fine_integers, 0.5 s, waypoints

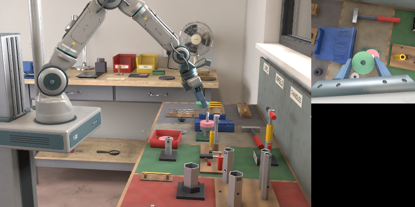R 614 215 148, 40 15 -90, 35 -93 0, 58. Base. Camera 755 -1313 522, -21 95 -24, 98 22 0
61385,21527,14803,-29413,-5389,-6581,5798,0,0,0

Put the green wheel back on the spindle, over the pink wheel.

63811,19265,14824,-29460,-5228,-6633,4794,-18,1,-6
